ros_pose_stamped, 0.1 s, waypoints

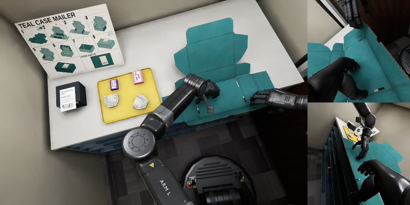R 408 -121 933, 12 17 -98, 55 81 21, 69, tips 16 4 125, 21 88 126, 4 88 126, -12 87 121, -28 89 109. L 501 85 883, -3 14 -99, -27 95 14, 70, tips 15 -4 124, 21 -89 126, 4 -90 125, -13 -90 122, -28 -92 108. Base. Camera 235 286 1704, 33 5 -94, -13 -99 -10
right_pose: {position: {x: 0.4084, y: -0.1214, z: 0.9333}, orientation: {x: 0.295, y: 0.950, z: 0.099, w: 0.034}}
right_gripper: {position: 0.0694}
right_thumb: {thumb_x: 0.0155, thumb_y: 0.0037, thumb_z: 0.1250}
right_index: {index_x: 0.0208, index_y: 0.0884, index_z: 0.1257}
right_middle: {middle_x: 0.0042, middle_y: 0.0877, middle_z: 0.1256}
right_ring: {ring_x: -0.0125, ring_y: 0.0868, ring_z: 0.1213}
right_little: {little_x: -0.0280, little_y: 0.0895, little_z: 0.1092}
left_pose: {position: {x: 0.5006, y: 0.0850, z: 0.8833}, orientation: {x: 0.134, y: -0.988, z: -0.070, w: 0.005}}
left_gripper: {position: 0.0703}
left_thumb: {thumb_x: 0.0146, thumb_y: -0.0040, thumb_z: 0.1240}
left_index: {index_x: 0.0209, index_y: -0.0890, index_z: 0.1255}
left_middle: {middle_x: 0.0041, middle_y: -0.0896, middle_z: 0.1254}
left_ring: {ring_x: -0.0127, ring_y: -0.0897, ring_z: 0.1217}
left_little: {little_x: -0.0278, little_y: -0.0918, little_z: 0.1083}
base: {forward: 0.0000, left: 0.0000, turn_left: 0.000}

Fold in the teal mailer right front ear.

right_pose: {position: {x: 0.4376, y: -0.1192, z: 0.9008}, orientation: {x: 0.315, y: 0.943, z: 0.098, w: 0.036}}
right_gripper: {position: 0.0671}
right_thumb: {thumb_x: 0.0155, thumb_y: 0.0044, thumb_z: 0.1250}
right_index: {index_x: 0.0208, index_y: 0.0873, index_z: 0.1257}
right_middle: {middle_x: 0.0042, middle_y: 0.0873, middle_z: 0.1256}
right_ring: {ring_x: -0.0125, ring_y: 0.0866, ring_z: 0.1213}
right_little: {little_x: -0.0280, little_y: 0.0893, little_z: 0.1093}
left_pose: {position: {x: 0.4978, y: 0.0883, z: 0.8736}, orientation: {x: 0.135, y: -0.987, z: -0.086, w: 0.011}}
left_gripper: {position: 0.0740}
left_thumb: {thumb_x: 0.0147, thumb_y: -0.0040, thumb_z: 0.1240}
left_index: {index_x: 0.0210, index_y: -0.0958, index_z: 0.1247}
left_middle: {middle_x: 0.0038, middle_y: -0.0906, middle_z: 0.1269}
left_ring: {ring_x: -0.0126, ring_y: -0.0903, ring_z: 0.1217}
left_little: {little_x: -0.0276, little_y: -0.0913, little_z: 0.1084}
base: {forward: 0.0003, left: -0.0001, turn_left: -0.001}
